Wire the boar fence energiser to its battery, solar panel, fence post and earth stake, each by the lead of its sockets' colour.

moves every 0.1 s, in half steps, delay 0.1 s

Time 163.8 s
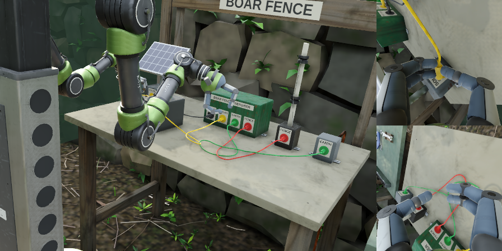C520 R543591549548578460416554505024t500479629i512520631m488521631e468602507 L455617674573569497437568537005t500511626i512489629m488489630e389589595

L493518498510546531500
L494516499507544531500
L496516498504540527500
L500520500498528523500
L504524502491516515500
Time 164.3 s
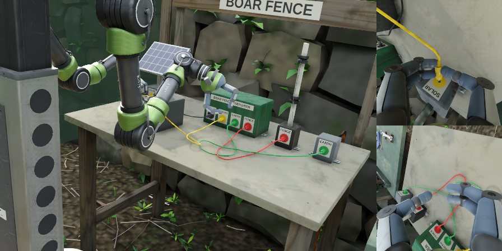C520 R543591549548578460416554505024t500479629i512520631m488521631e468602506 L454621673555582483439554558005t500511626i512489629m488489630e394585599

L505522503489508509500
L507516505489504506500
L505508503
L503502500497500503500
L500500500
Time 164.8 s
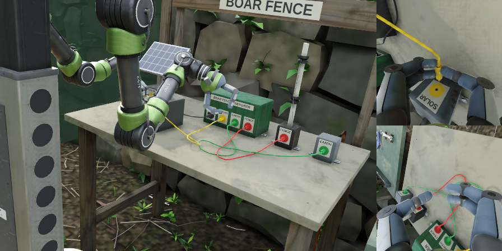C520 R543591549548578460416554505024t500479629i512520631m488521631e468602506 L455625674547584474439553560005t500510626i512489629m488489630e397581603

hold
hold
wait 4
L507498505502500499500
L513498510
L519498513503500497500
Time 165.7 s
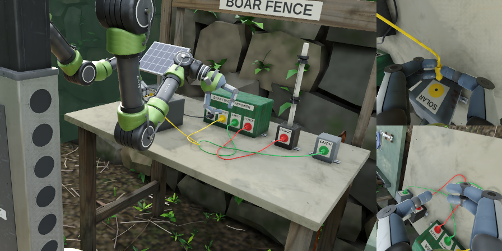C520 R543591549548578460416554505024t500479629i512520631m488521631e468602506 L456625674547584474439552559005t500510626i512489629m488489630e398580604

L520498515505500496500
L521498516
L521496516505498496500
L517496515
L510498512
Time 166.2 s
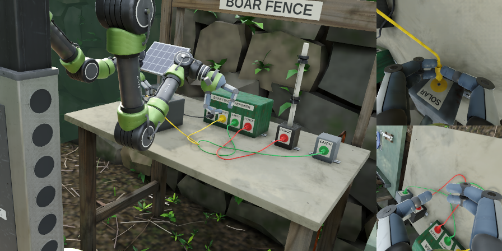C520 R543591549548578460416554505024t500479629i512520631m488521631e468602506 L460625678549584476440552560005t500510626i512489629m488489630e400577606

L507500512
L507498512
L509498514
L510498512
hold
